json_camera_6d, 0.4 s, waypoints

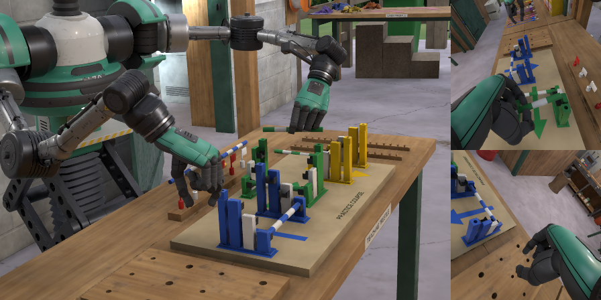R -42 84 1021, 5 95 30, 100 -3 -8, 12, tips 15 28 124, 15 66 125, 6 43 74, -10 40 66, -21 39 60. L 156 -39 1412, -31 87 37, 22 -32 92, 1, tips 18 -34 106, 18 -57 108, 7 -44 66, -10 -42 59, -22 -41 54. Base. Camera 1345, -6 -95 -30
{"right": {"position": [-0.042, 0.084, 1.021], "rotation": [0.064, -0.307, 0.949, 0.997, -0.030, -0.077], "gripper": 0.012, "thumb": [0.015, 0.028, 0.124], "index": [0.015, 0.066, 0.125], "middle": [0.006, 0.043, 0.074], "ring": [-0.010, 0.040, 0.066], "little": [-0.021, 0.039, 0.060]}, "left": {"position": [0.156, -0.039, 1.412], "rotation": [-0.925, -0.368, 0.097, 0.223, -0.317, 0.922], "gripper": 0.001, "thumb": [0.018, -0.034, 0.106], "index": [0.018, -0.057, 0.108], "middle": [0.007, -0.044, 0.066], "ring": [-0.010, -0.042, 0.059], "little": [-0.022, -0.041, 0.054]}, "base": [0.000, 0.000, 0.000]}

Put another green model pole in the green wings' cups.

{"right": {"position": [-0.042, 0.084, 1.021], "rotation": [0.063, -0.309, 0.949, 0.997, -0.031, -0.077], "gripper": 0.012, "thumb": [0.015, 0.028, 0.124], "index": [0.015, 0.066, 0.125], "middle": [0.006, 0.043, 0.074], "ring": [-0.010, 0.040, 0.065], "little": [-0.021, 0.039, 0.060]}, "left": {"position": [0.124, 0.024, 1.383], "rotation": [-0.846, -0.438, 0.304, 0.455, -0.298, 0.839], "gripper": 0.000, "thumb": [0.019, -0.038, 0.104], "index": [0.019, -0.053, 0.105], "middle": [0.007, -0.044, 0.066], "ring": [-0.010, -0.042, 0.059], "little": [-0.021, -0.041, 0.053]}, "base": [0.000, 0.000, 0.000]}
